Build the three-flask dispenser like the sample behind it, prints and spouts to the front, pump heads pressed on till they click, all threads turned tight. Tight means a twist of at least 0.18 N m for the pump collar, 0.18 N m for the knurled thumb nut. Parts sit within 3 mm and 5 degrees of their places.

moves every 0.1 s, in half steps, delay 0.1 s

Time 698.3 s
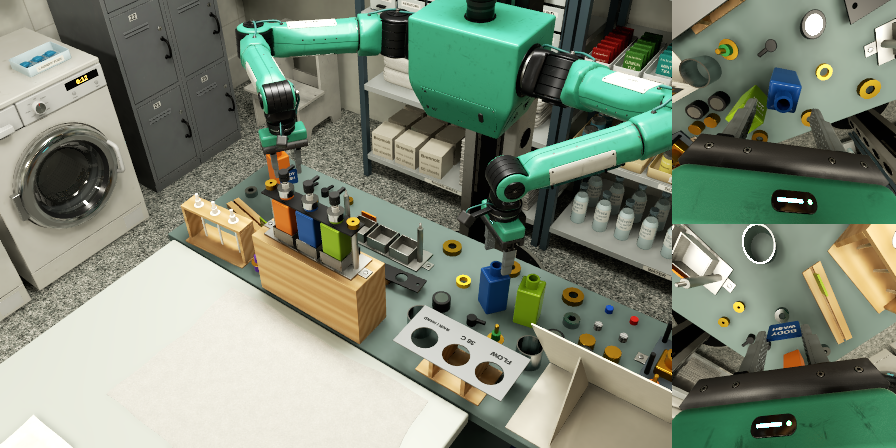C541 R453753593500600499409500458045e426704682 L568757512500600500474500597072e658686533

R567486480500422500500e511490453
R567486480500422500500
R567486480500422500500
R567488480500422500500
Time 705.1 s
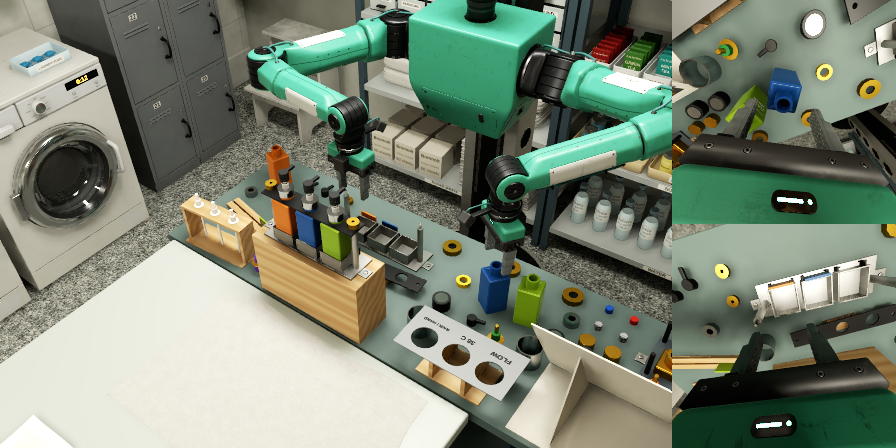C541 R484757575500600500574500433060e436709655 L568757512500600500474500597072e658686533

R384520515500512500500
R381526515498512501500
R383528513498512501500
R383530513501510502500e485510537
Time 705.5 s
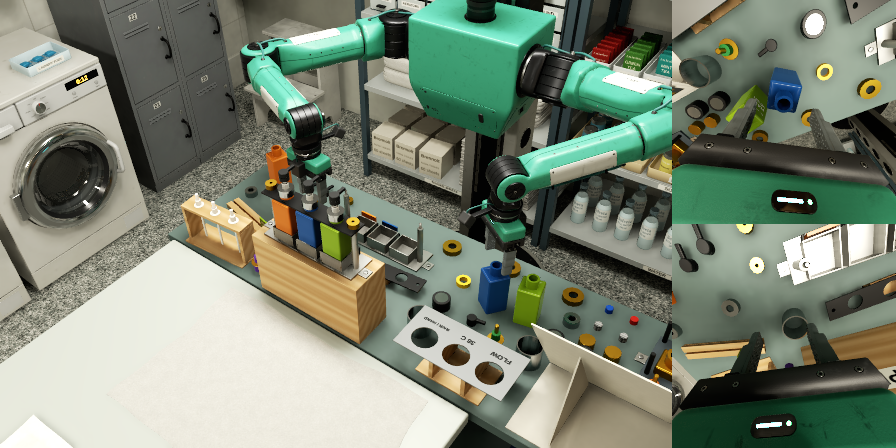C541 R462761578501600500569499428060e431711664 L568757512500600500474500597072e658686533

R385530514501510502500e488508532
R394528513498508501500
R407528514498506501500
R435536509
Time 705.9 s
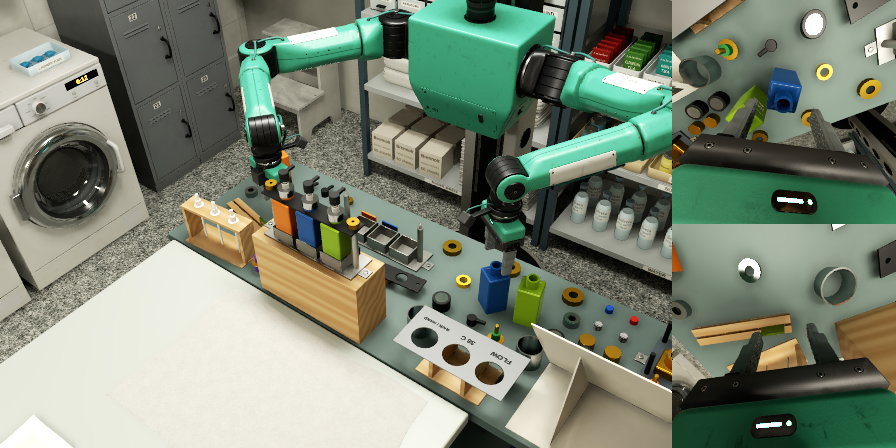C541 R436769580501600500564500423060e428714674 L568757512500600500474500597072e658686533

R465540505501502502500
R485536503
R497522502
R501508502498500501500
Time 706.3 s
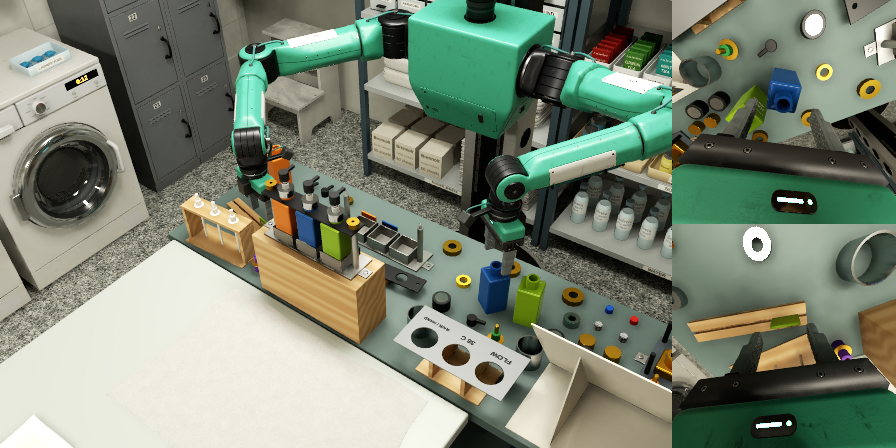C541 R431776581500600501563500422060e428717674 L568757512500600500474500597072e658686533

hold
hold
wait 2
R504498502
hold
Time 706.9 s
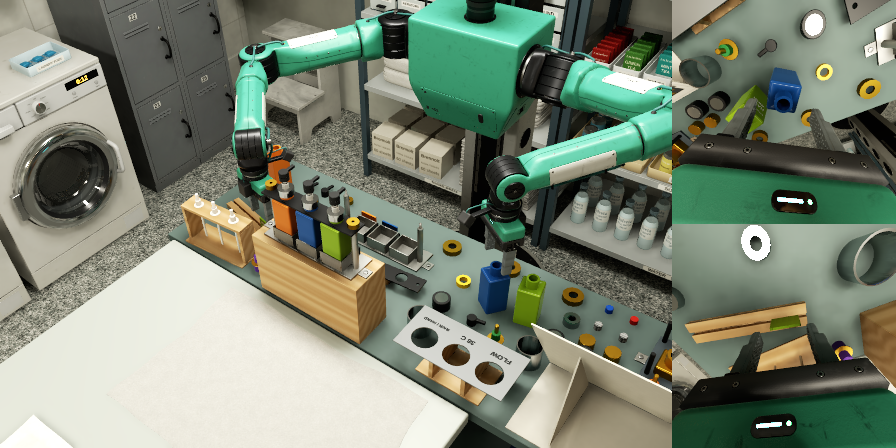C541 R431777581500600500563500422060e428718674 L568757512500600500474500597072e658686533

R503500500
hold
hold
hold
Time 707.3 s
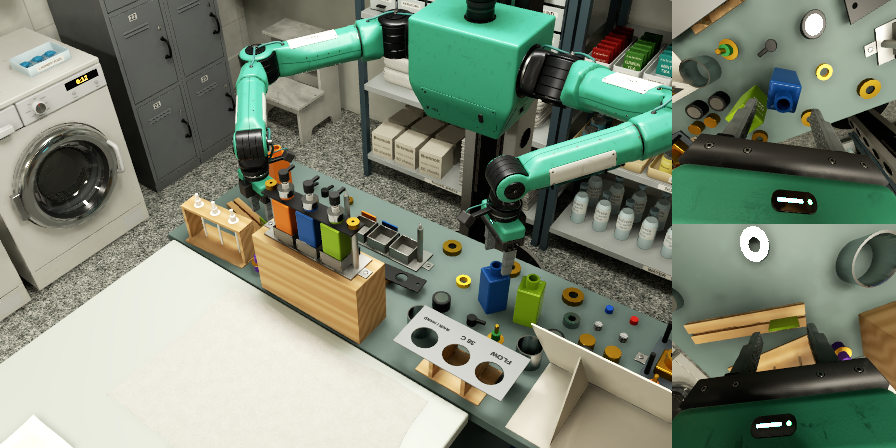C541 R432777581500600500563500422060e428718674 L568757512500600500474500597072e658686533

R501508502
R501520502
R501526502
R501526502
R501518502
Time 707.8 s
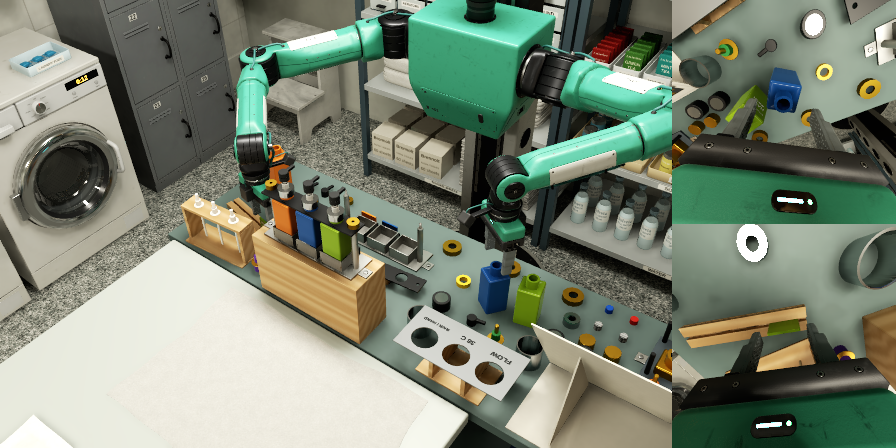C541 R432781580500600500563500422060e428720674 L568757512500600500474500597072e658686533

R502512503
hold
R500500503
R500498503499500498482
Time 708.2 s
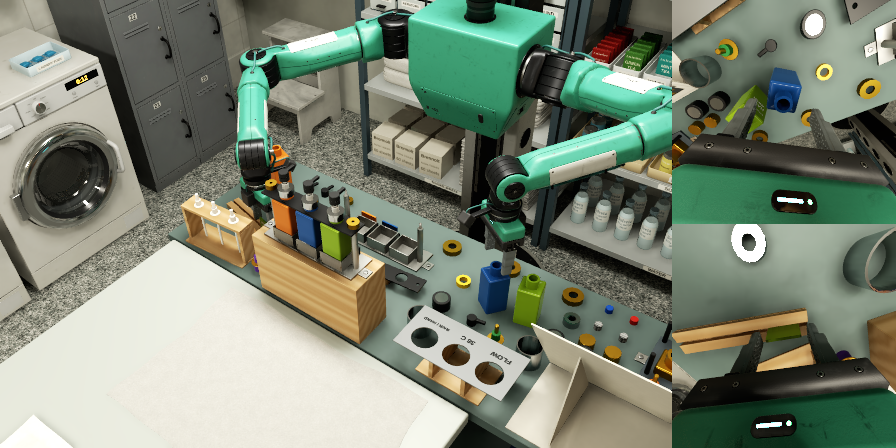C541 R432784581500600500563500422060e428721674 L568757512500600500474500597072e658686533

hold
hold
hold
hold
R501498502498500501495
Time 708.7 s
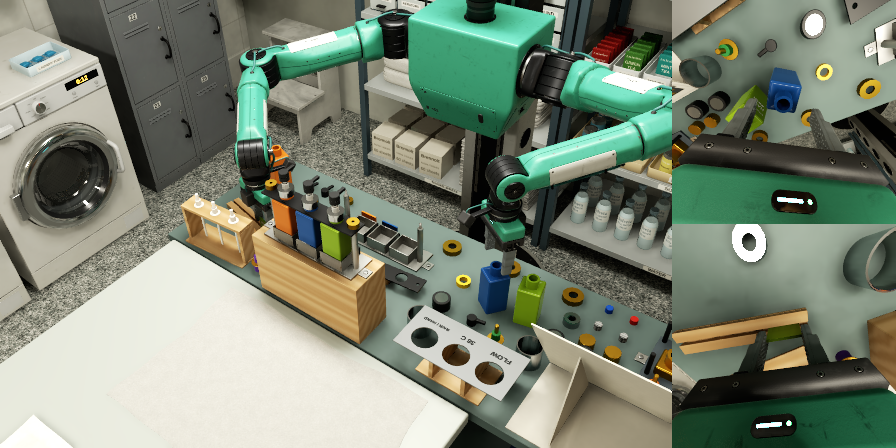C541 R432784581501600500563500422045e428721674 L568757512500600500474500597072e658686533

hold
hold
R500484503
R500468503
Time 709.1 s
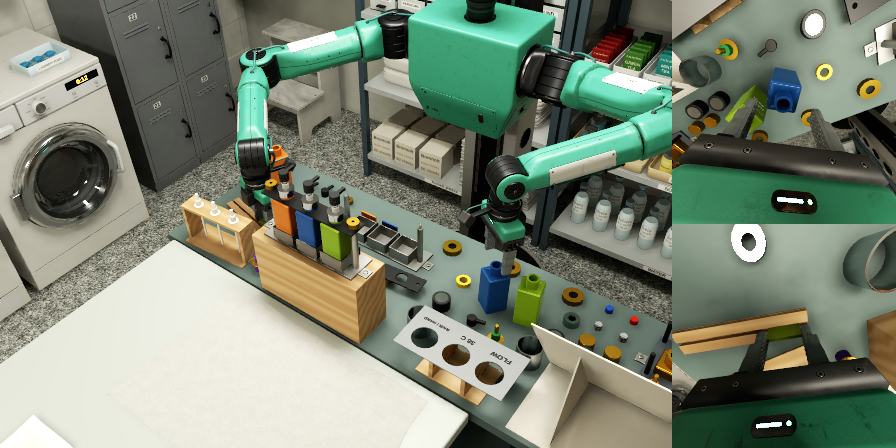C541 R432784581500600499563499422045e428721674 L568757512500600500474500597072e658686533

R501444502
R506426501502502499500
R519406496500510500500
R540406494500522500500
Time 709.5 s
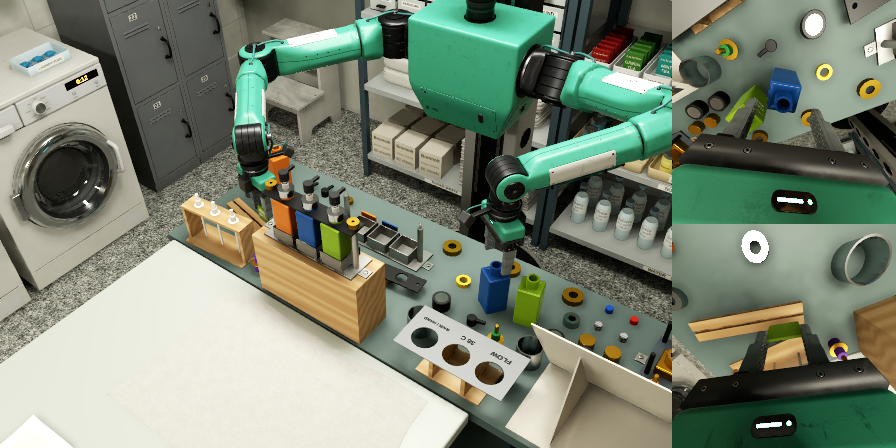C541 R433768580500600499561499420045e428714674 L568757512500600500474500597072e658686533

R571432490500544500500e508468470
R596466484502566499500e513476459
R601486481502576499500e516490453
R591492483502580499500e514498461
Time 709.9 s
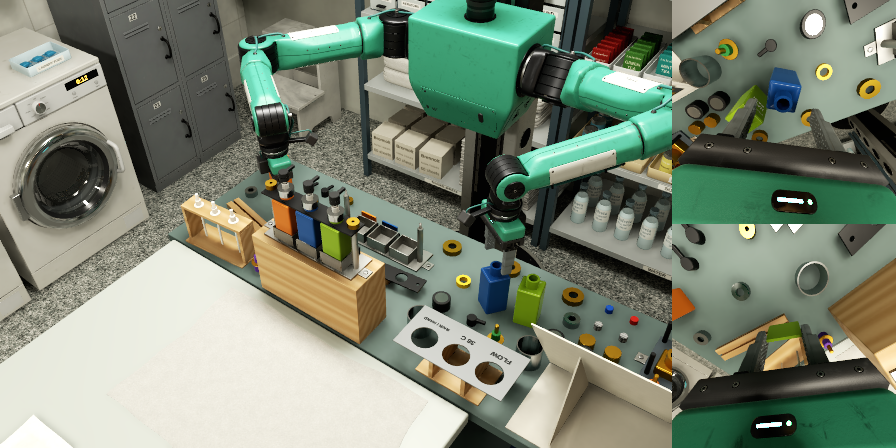C541 R449759577500600500529500404045e429709670 L568757512500600500474500597072e658686533

R583492486500580497500
R580494488499580498500
R577492488500580500500
R574492487500582500500
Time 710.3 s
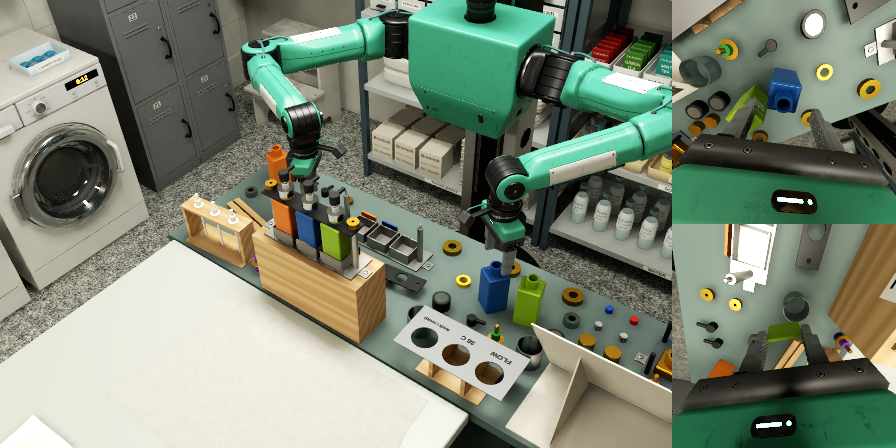C541 R466758574500600500471500404045e432708662 L568757512500600500474500597072e658686533

R571494487500580497500
R570496488499580498500
R571500490500580500500
R572502489500580500500
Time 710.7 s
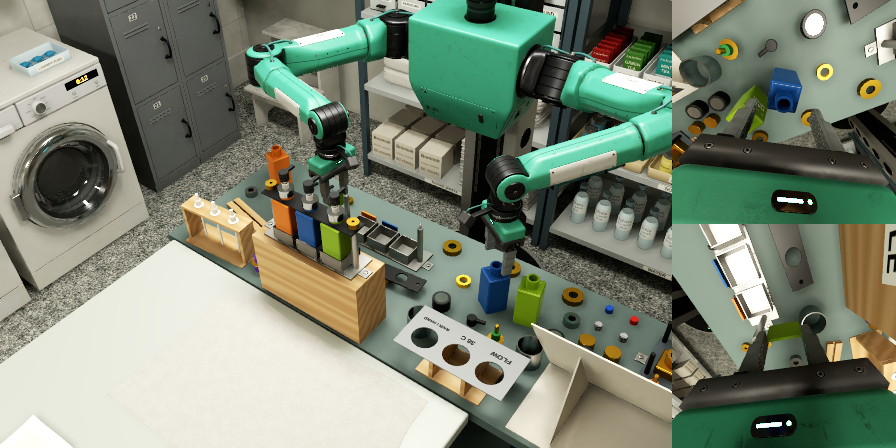C541 R482757570500600500423500437045e436708653 L568757512500600500474500597072e658686533

R572504489500580497500
R575504489500580497500
R577504488499580498500e533494453
R583504486500580500500e538492449
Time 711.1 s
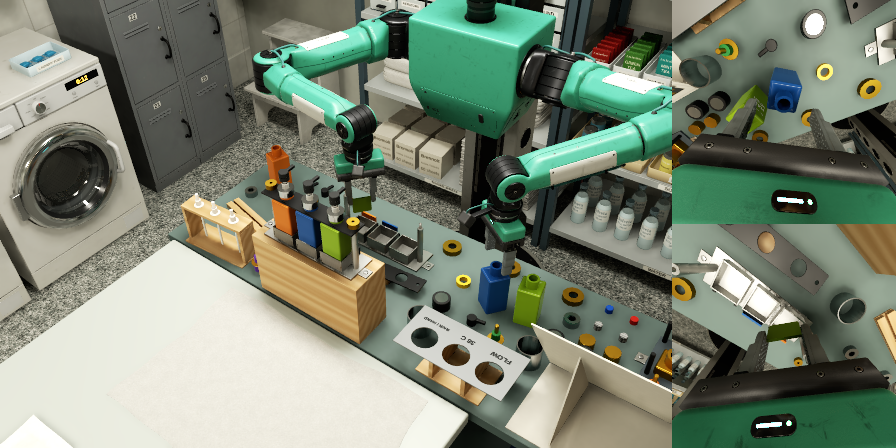C541 R497758567500600500400500490045e442707644 L568757512500600500474500597072e658686533

R587504485500580500500e544496445
R595510485502578499500e549502444
R593524484499568498500
R585542485499554498500
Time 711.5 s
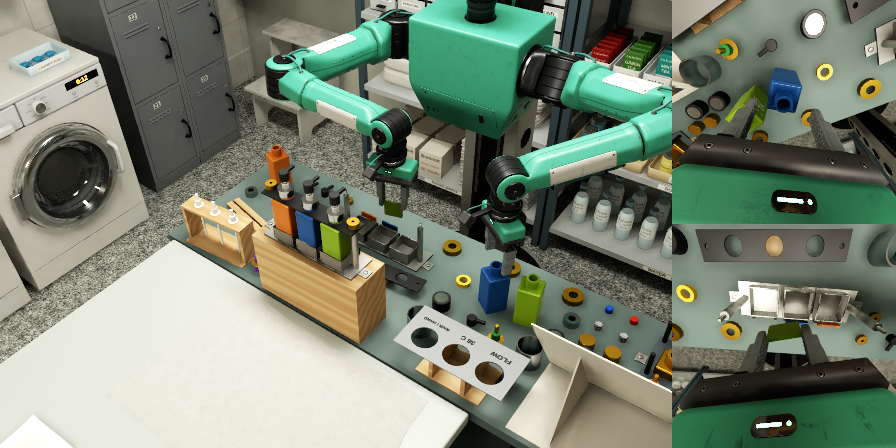C541 R517760563500600500411500546045e451706633 L568757512500600500474500597072e658686533

R550554492499532498500
R517560500
R498546504500502500500
R498528504
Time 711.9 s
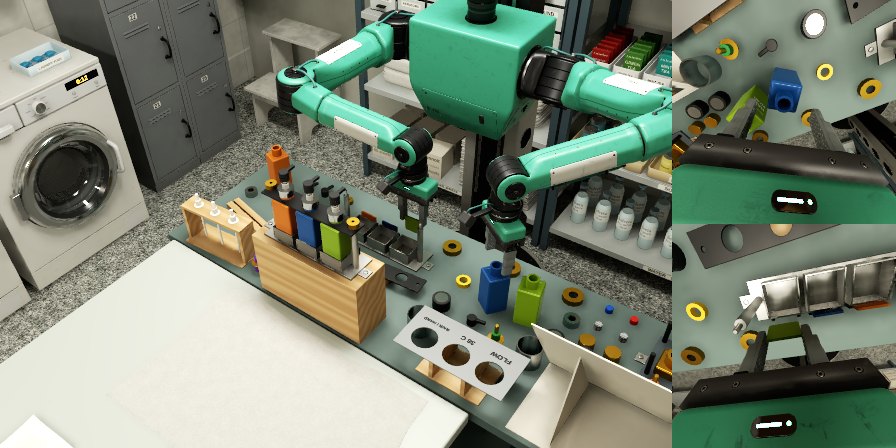C541 R526772562501600500422501562045e458711626 L568757512500600500474500597072e658687533

R500512503
hold
hold
hold
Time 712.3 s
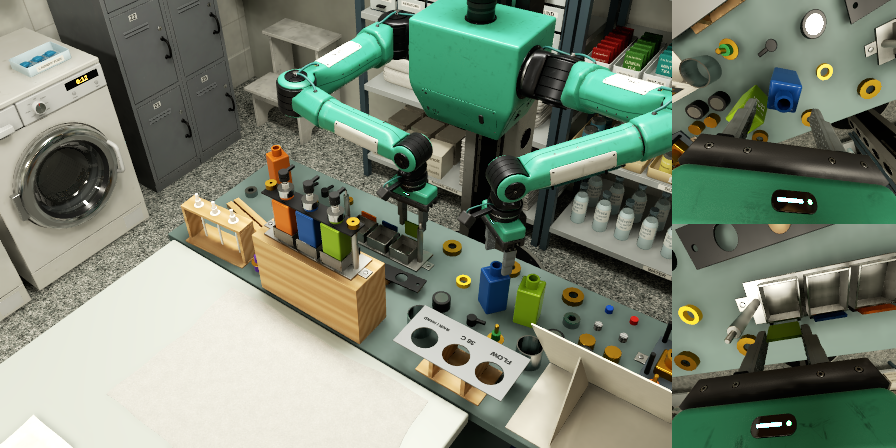C541 R526775562500600500422500562045e458713626 L568757512500600500474500597072e658687533

hold
hold
hold
R498498504
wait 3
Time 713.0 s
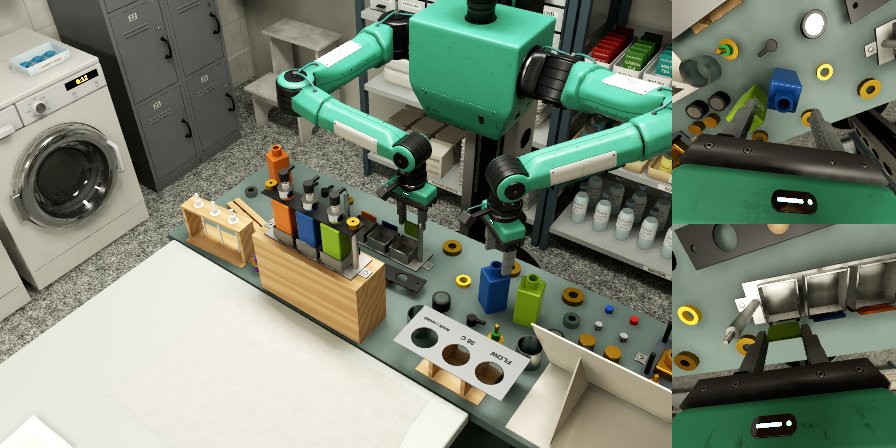C541 R525775562500600500422500562045e458713626 L568757512500600500474500597072e658687533

R500500503
R500504503
R500508503
R500510503
R500510503
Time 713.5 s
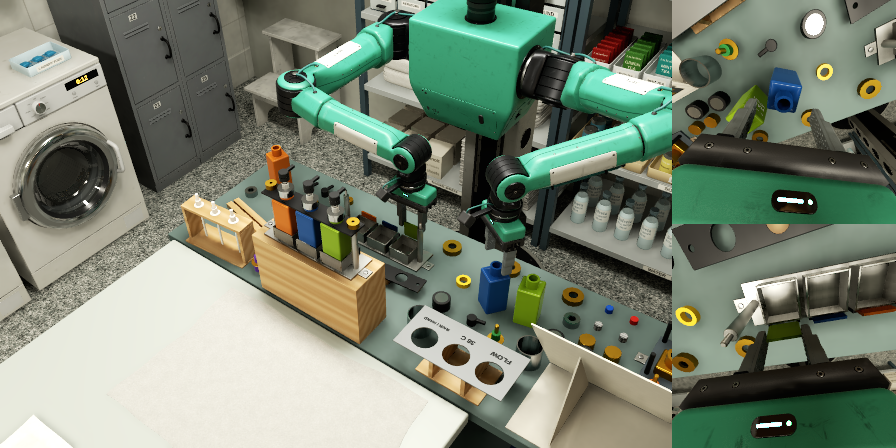C541 R525777562500600500422500562045e458714626 L568757512500600500474500597072e658687533

R498510501
R498510501
R500508503
R500508503
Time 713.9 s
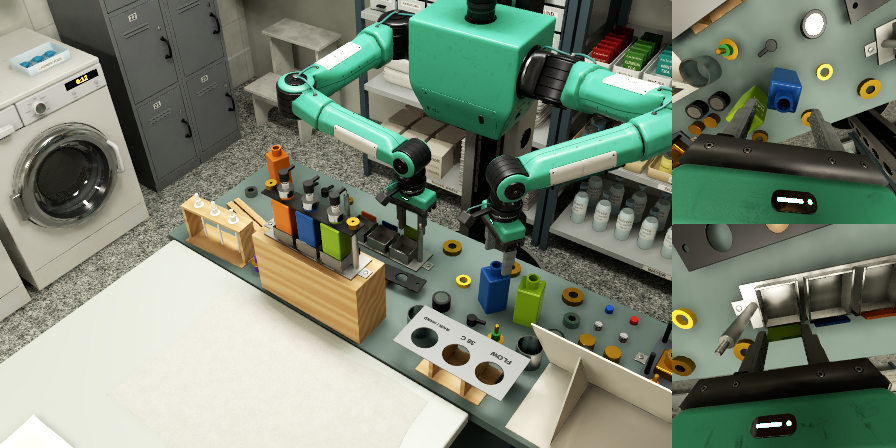C541 R525779562500600500422500562045e458715626 L568757512500600500474500597072e658687533

R500510503
R500510503
R500510503
R500510503
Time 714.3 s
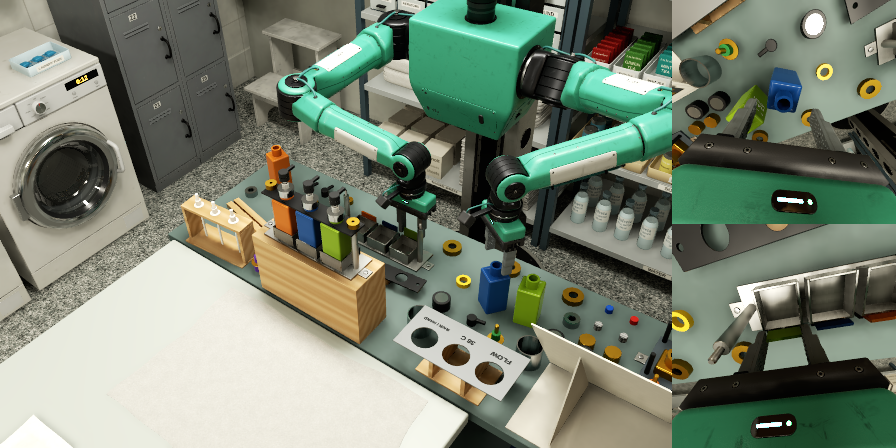C541 R525781562500600500422500562045e458717626 L568757512500600500474500597072e658687533

R500510503
R500508503
R500506503
hold
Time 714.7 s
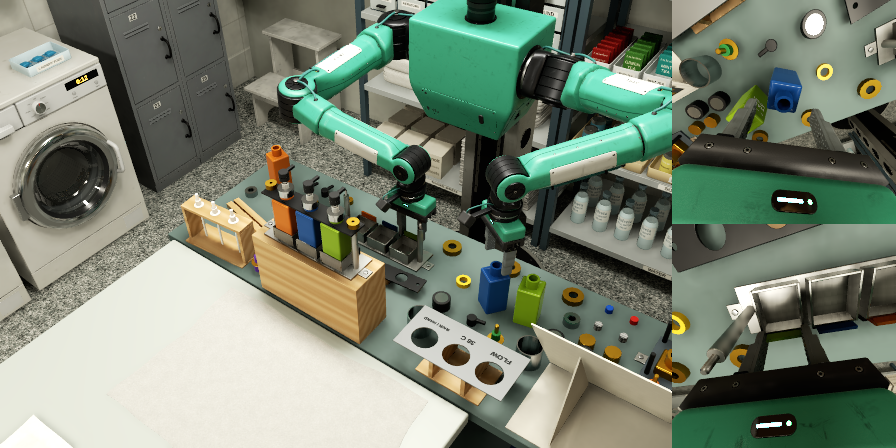C541 R525783562500600500422500562045e458718626 L568757512500600500474500597072e658687533

hold
R500500503500500500510 L500508503
R500498503500500500509 L500520503
R500488503 L498534501
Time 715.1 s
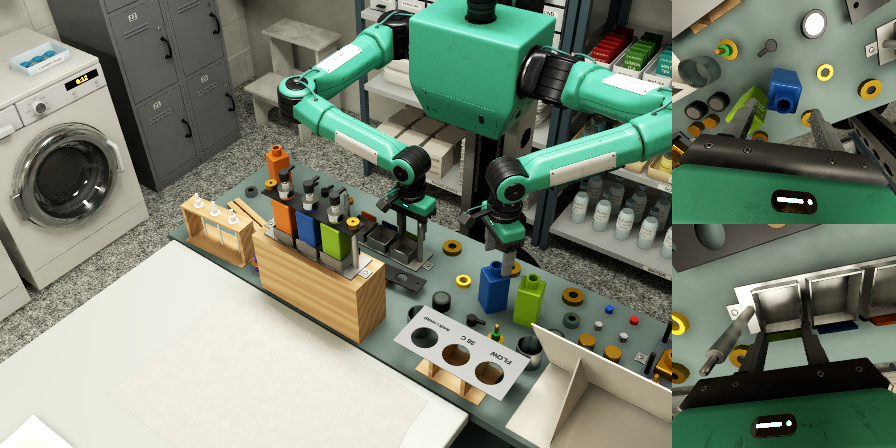C541 R525784562500600500422500562054e458718626 L568758512500600500474500597072e658687533

R501470504500500500518 L498542501498502501500e492526489
R501440504 L500542503e495530489
R500414503 L502538503
R498394504 L500528503
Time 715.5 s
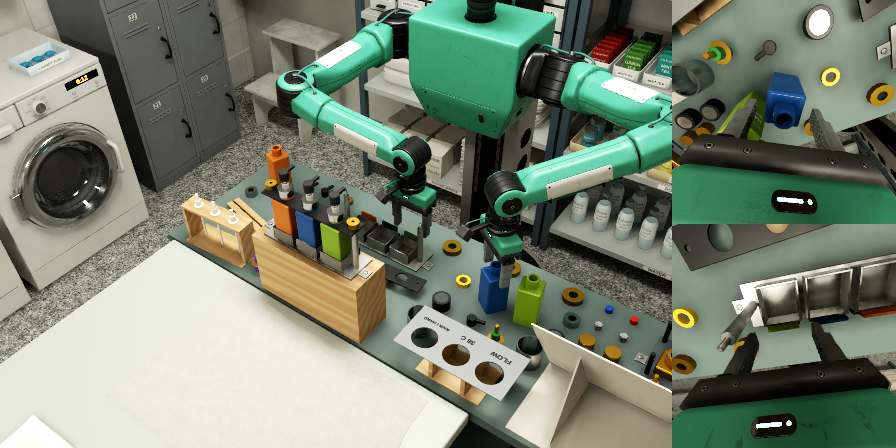C541 R525775562500600500422500562072e458714626 L568767512500600500475500597072e657691531

R489386512500498500500 L500522503
R459410539500490500500 L500514503
R426446566500480500500 L500508503499500498474
R403476582500472500500
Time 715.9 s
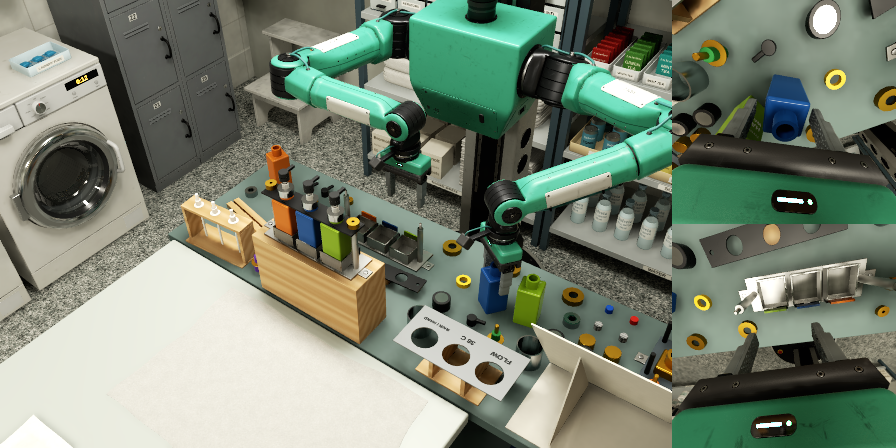C541 R517754569500600500417500556072e450703634 L568772512500600500475500597068e656694530

R399492585500466500500
R400498584500460500500
R405500583500458500500 L502498503
R403498585500456500500 L502498503500500500495
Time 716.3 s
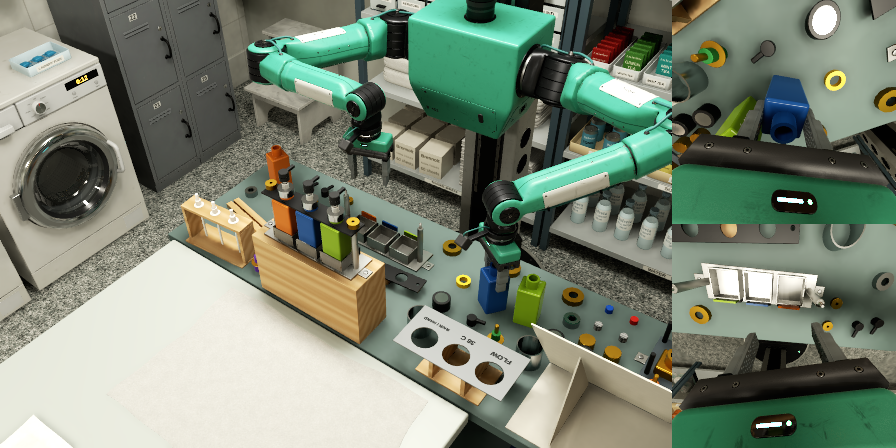C541 R498753584501600500406501535072e438704651 L567772512500600499475501597049e656694530

R401498586501452502500
R400498584500452503500
R400498584498452501500e471510623
R400498584500452500500e479504624
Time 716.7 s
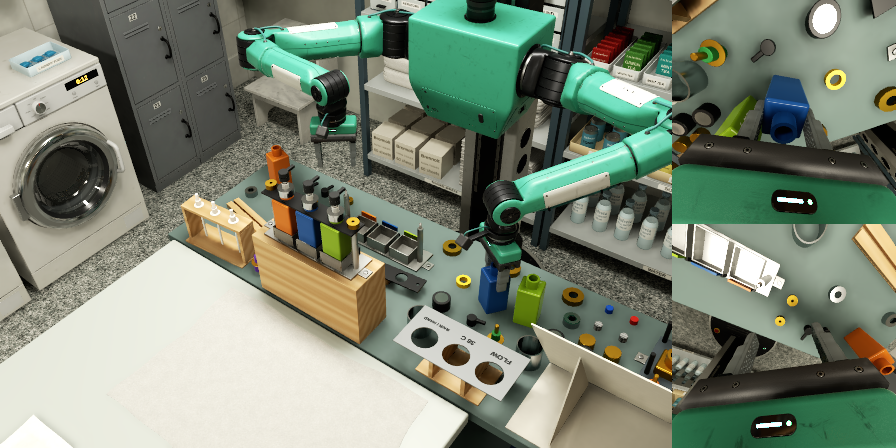C541 R475753604500600499400500497072e426707683 L568772512500600499475501597049e656694530

R403498585501454502500
R402498583501458502500
R403498582501460502500
R407498580500464500500
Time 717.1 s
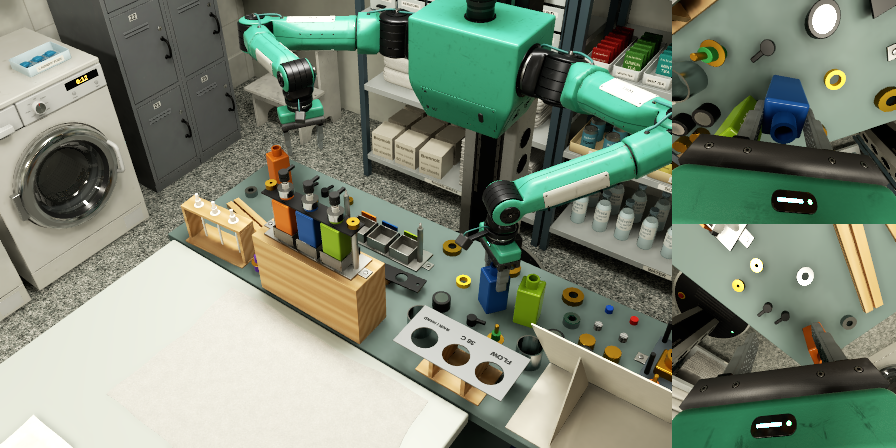C541 R456753619501600500405500469072e424708703 L568772512500600499475501597049e656693530

R417502573500470500500
R432512560501480502500
R449520543501486502500
R471522525
